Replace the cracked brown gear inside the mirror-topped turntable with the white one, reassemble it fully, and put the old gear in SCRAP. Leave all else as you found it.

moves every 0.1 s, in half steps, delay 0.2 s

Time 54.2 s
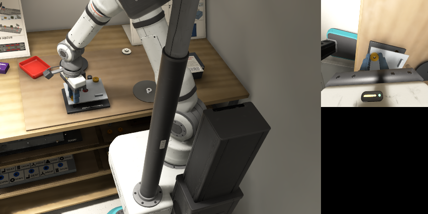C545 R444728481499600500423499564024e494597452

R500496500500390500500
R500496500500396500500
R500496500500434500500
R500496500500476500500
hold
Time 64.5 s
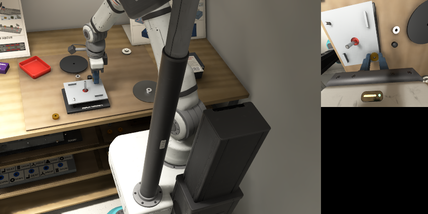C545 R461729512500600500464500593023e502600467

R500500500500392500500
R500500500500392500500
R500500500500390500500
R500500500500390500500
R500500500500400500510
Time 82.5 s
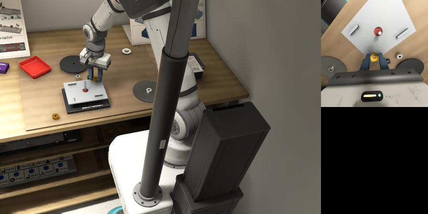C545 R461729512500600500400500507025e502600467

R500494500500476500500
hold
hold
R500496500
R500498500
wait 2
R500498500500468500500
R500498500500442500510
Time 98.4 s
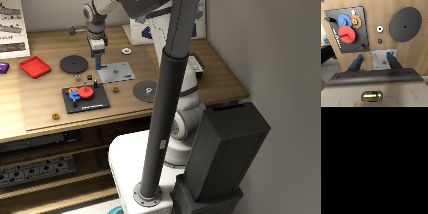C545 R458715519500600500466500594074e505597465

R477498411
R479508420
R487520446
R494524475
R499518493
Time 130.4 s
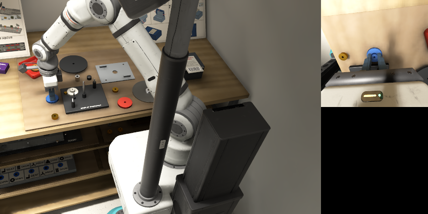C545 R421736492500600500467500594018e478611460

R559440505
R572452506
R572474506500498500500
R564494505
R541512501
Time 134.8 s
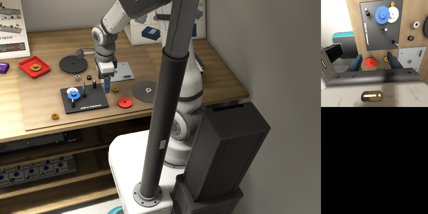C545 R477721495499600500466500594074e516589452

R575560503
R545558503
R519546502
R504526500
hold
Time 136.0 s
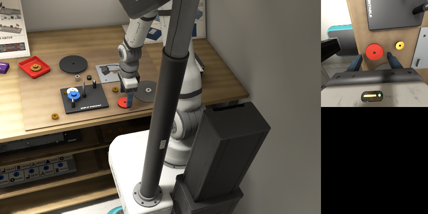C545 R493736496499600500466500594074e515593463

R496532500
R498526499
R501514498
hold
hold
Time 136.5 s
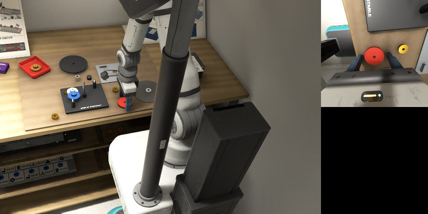C545 R492742495500600500466500594074e511596468

R500498500500500500460
R500500500500500500460
R500500500500500500460
R500500500500500500460
R500500500500500500460
R500500500500500500490
R500500500500500500490
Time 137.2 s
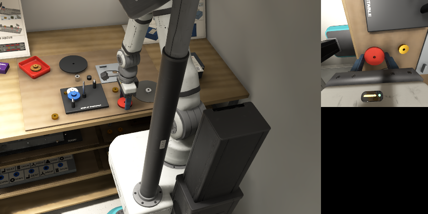C545 R492742495499600500466500594058e511596468

R500500500500500500490
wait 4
R500480500
R496460500
R481440498
R465428500
R446424502
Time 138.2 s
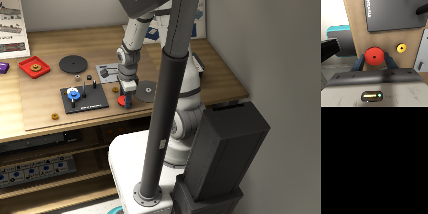C545 R492738495499600500466500594058e513594465

R433428503
R422438502
R416446502
R411456502
R410466501
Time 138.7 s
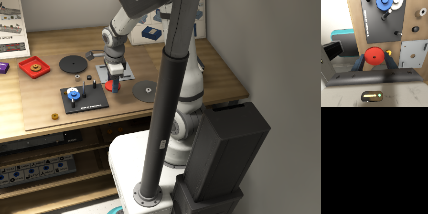C545 R475718496500600500466500594058e516589451

R413484503
R424500503
R451516502
R476524500
R494516499
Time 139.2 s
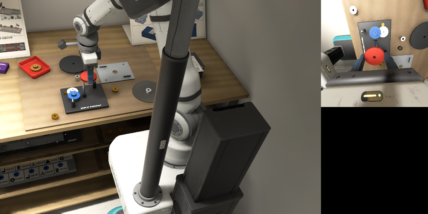C545 R453713496500600500466500594058e506592453

R498506499
hold
hold
hold
hold
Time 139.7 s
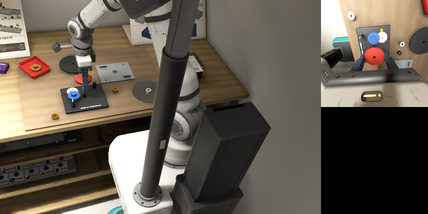C545 R451716496499600500466500594058e504593454

hold
R503506499
R503510499
R500512500
R500512500
R500520500
R500530500
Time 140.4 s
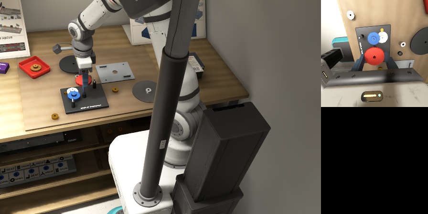C545 R451718496499600500466500594058e503594455

R500538500
R500542500
R500542500
R500540500
R500530500
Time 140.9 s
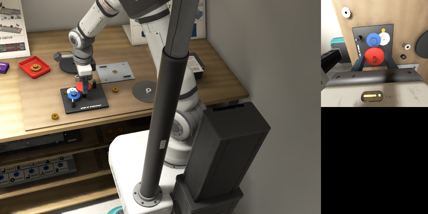C545 R451728496500600500466500594058e498598459

R501520498
R501510498
hold
hold
R500500500500500500517
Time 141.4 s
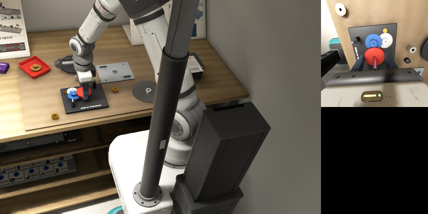C545 R451733496499600500466500594058e495600461

hold
hold
hold
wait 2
R500482500
R501464503500500500484
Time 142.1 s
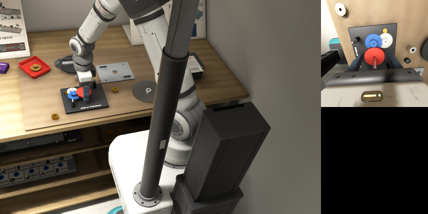C545 R451733496499600500466500594075e495600461

R505454518
R511458538500500500470
R519468565
R523476585500500500475
R525488595
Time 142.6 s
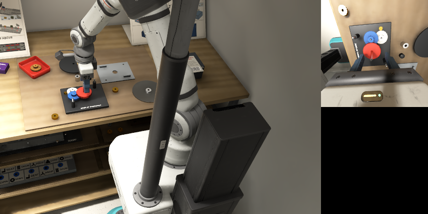C545 R453724502499600500466500594053e501597461

R526496597501500498483
R526504597
R527508596
R527514596
R526522593
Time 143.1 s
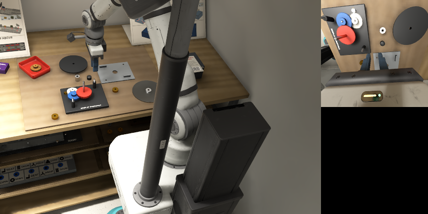C545 R460722528500600500466500594023e503603474

R524534583
R519542570
R512542543502502501500
R505534518
R503518503
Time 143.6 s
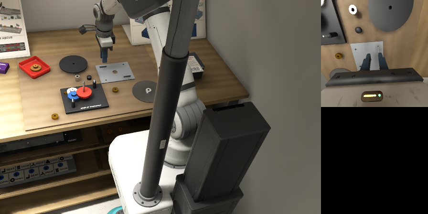C545 R466731549500600500466500594023e503614488

R500506500
hold
hold
hold
hold
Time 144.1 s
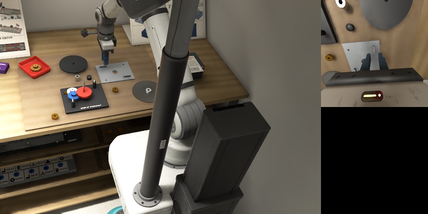C545 R466734551500600500467500594023e502615489

hold
R498514499
R496528498
R498532499
R500524500
R500514500
R500504500
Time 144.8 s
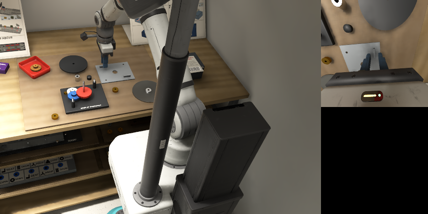C545 R466739550500600500467500594023e501618491

hold
R501498498500500500478
hold
hold
hold
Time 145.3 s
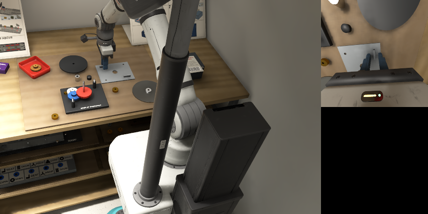C545 R466741550500600500467500594023e501619492

hold
hold
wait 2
R500482500
R497460497
R490438482
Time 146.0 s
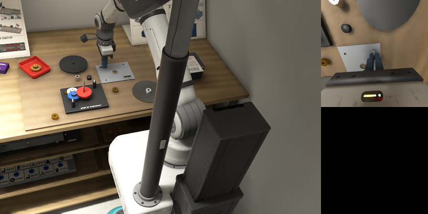C545 R466740550500600500467500594005e501618491

R482426468
R472424450
R464430438
R460442429
R458450424
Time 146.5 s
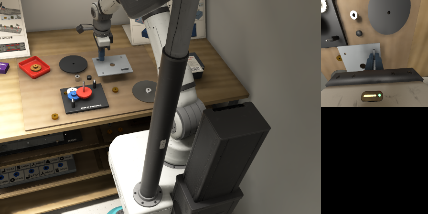C545 R461723542500600501467499594005e502607479

R455458420
R453464420
R452474417
R453482415
R456494419
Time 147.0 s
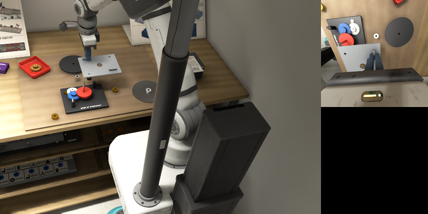C545 R450712523500600501467499594005e502600467

R460508429
R473520453
R486526478
R496518494
R501506498
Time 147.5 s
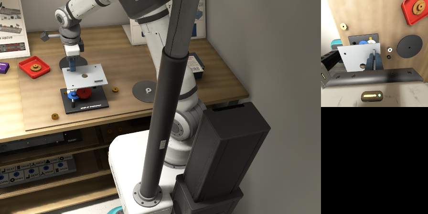C545 R439712504500600501467499594005e498598458

hold
hold
hold
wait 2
R500516500
R500532500
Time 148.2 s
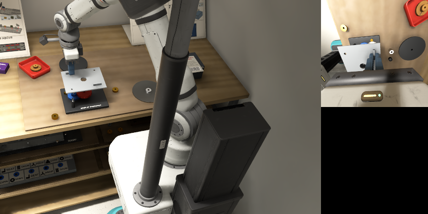C545 R439714503500600500467500594005e497598458

R500542500
R500542500
R501532498
R500520500
R500516500
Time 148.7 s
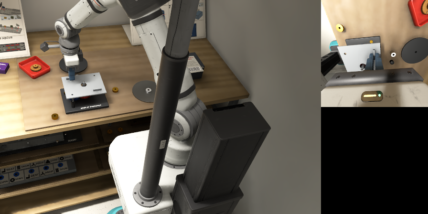C545 R439724503500600500467500594005e492602462

R500516500
R500516500
R501514498
R501510498
hold
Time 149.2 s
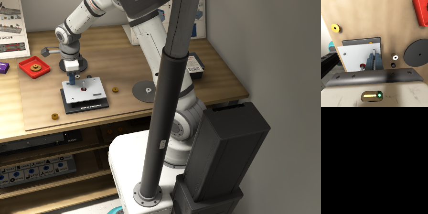C545 R439728503500600500467500594005e490604463

hold
R500500500500500500517
hold
hold
hold
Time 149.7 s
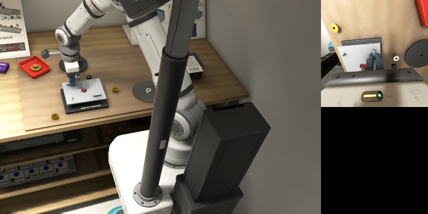C545 R439729503500600500467500594016e490604463

hold
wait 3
R502480501
R504458502500498500506
R520438505500490500500
R540430509500478500511
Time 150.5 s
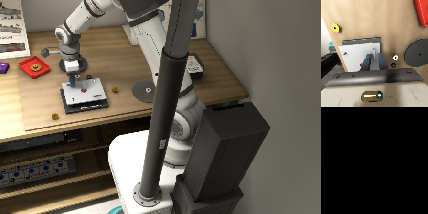C545 R439725503500600500466500594022e492602462

R568446515500464500500
R590470519500452500507
R599498523500446500500
R601518524498446499500
R596536521498448499500
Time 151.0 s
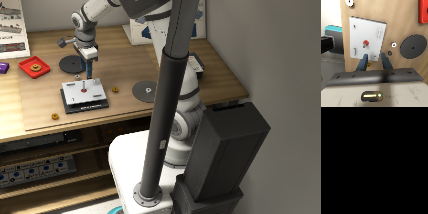C545 R458714508499600500436499576039e507594458

R590550519501450498500
R576564517503458499500
R560570514500468500500
R536562508500480500500
R516546503501490498500
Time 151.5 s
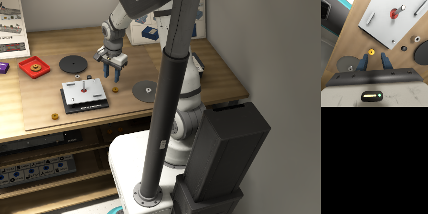C545 R479727512499600500412500547039e512594464

R503522499
R500506500
R500500500
hold
hold
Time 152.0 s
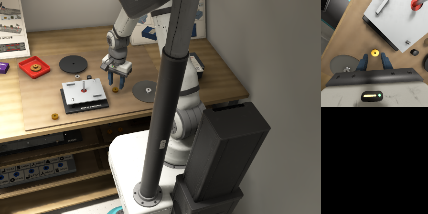C545 R482735513500600500409500540039e510598471

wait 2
R498512499
R496526500
R496530500
R498524499
R501514498
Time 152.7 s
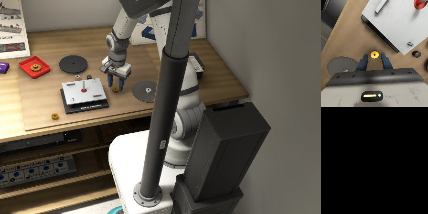C545 R481739513500600500409500540039e507601474

hold
hold
R500500500500500500461
hold
hold
hold
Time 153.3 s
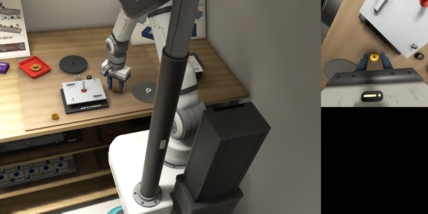C545 R481741513500600500409500540036e507602475

hold
hold
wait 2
R498478499
R494454499500494500500
R481428498500476500500
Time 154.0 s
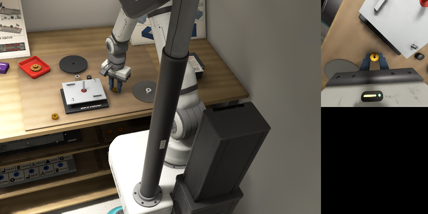C545 R481741513500600500409500540025e507602475

R464416497499456502500
R444414497499434502500
R432422496500418500500
R430444495500416500500
R436466495500422500500
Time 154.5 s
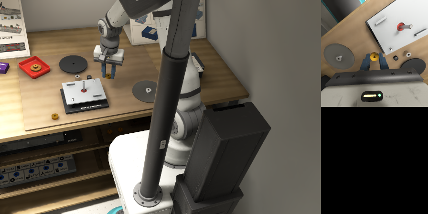C545 R470719512500600500400500494025e510594462

R457496498500446500500
R477516498499472502500
R491514500499488502500
R497504501
hold
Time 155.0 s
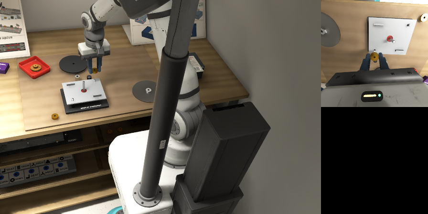C545 R460717511500600500412500453025e506595462

hold
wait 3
R500516500
R500534500
R500540500
R500536500
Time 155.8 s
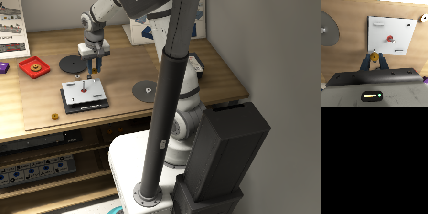C545 R460720511500600500412500453025e504597463

R503524499
R501516498
R500512500
R500514500
hold
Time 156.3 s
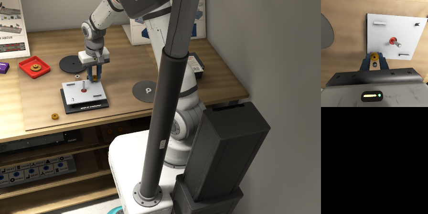C545 R460727511500600500412500453025e502599466

hold
R500502500500546500500
R500502500500592500500
R500502500500610500500
R500502500500612500500
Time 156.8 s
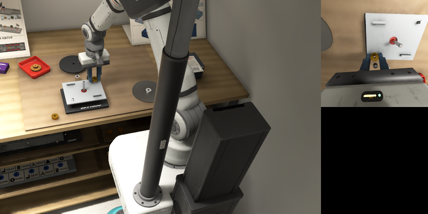C545 R460728511500600500404499474025e501600467

R500502500501612498500
R500502500501612498500
R500502500500612500500
R501502498500612500500
R501502498500614500500
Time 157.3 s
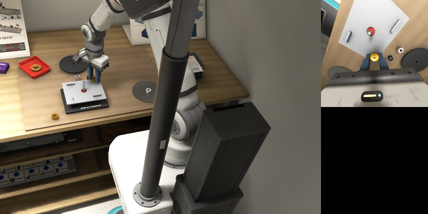C545 R460728512500600500427500569025e501600467

R501502498500614500500
R501502498500612500500
R501502498500612500500
R501502498500612500500
R501502498500612500500
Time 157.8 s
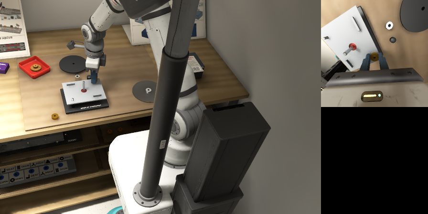C545 R460728512500600500522500598025e501600467

R501502498500612500500
R501502498500612500500
R501502498500612500500
R501502498500612500500
R501502498500614500500
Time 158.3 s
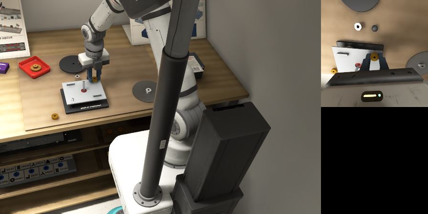C545 R460728512500600501595500532025e501600467

R501502498500614500500
R501502498500612500500
R501502498500612500500
R501502498500612500500
R501502498500612500500
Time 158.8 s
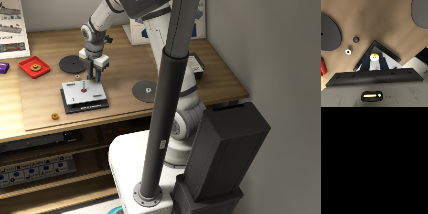C545 R460728512500600500576500435025e501600467

R501502498500612500500
R501502498500612500500
R501502498500612500500
R501502498500606500510
R501502498500568500509
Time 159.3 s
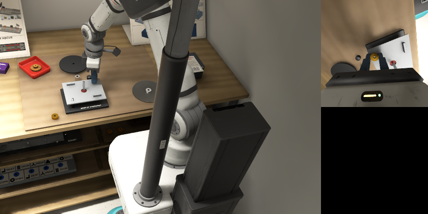C545 R460728512500600500483500401024e501600467

R500502500500526500500
hold
R500498500500494500500
R501498498500456500500
R500500500500416500500
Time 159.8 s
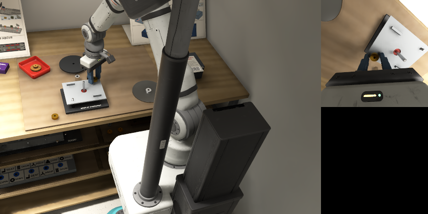C545 R460729512500600500446500416033e501600467

R500500500500398500500
R500500500500396500500
R500498500500396500500
R500500500500394500500
R500500500500394500500
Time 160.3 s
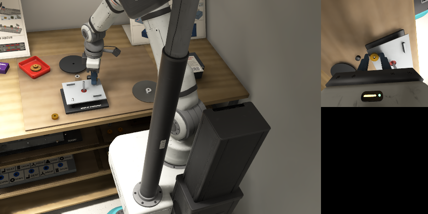C545 R460729511500600500522500403034e501600467

R500500500500394500500
R500498500500394500500
R500500500498394499500
R500500500498396499500
R500500500500396500500
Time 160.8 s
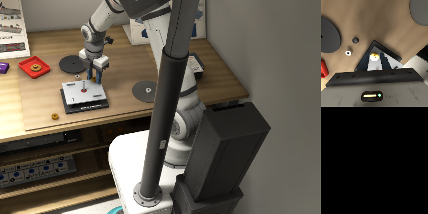C545 R460729511500600501594500465034e501600467

R500500500499394502500
R500500500500394500500
R500500500500394500500
R501498498500394500500
R500498500500396500500
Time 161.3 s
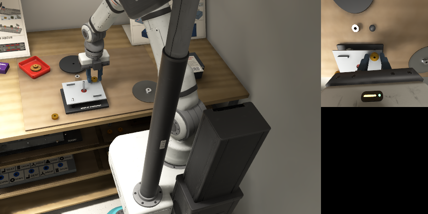C545 R460729512500600500581500558034e501600467

R500500500500396500500
R500500500500394500500
R500500500500394500500
R500500500500394500500
R500500500500394500500
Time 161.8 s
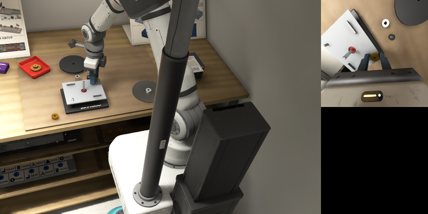C545 R460729511500600500497500600034e501600467

R500500500500396500500
R500500500500402500467
R500502500500438500500
R500500500500478500500
hold
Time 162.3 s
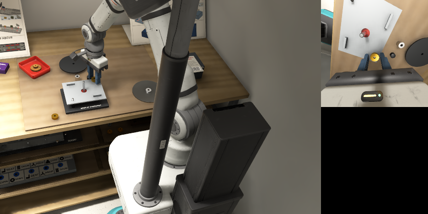C545 R460729511500600500418500558034e501600467

R501500498500500500500
hold
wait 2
R500500500500544500500
R500500500500588500500
R500500500500604500500
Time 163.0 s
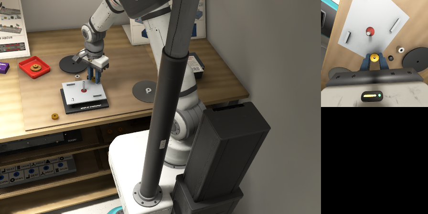C545 R460729511500600500423500564025e501600467

R501498498500604500500
R501498498500606500500
R501498498500606500500
R501498498500606500500
R501498498500606500500
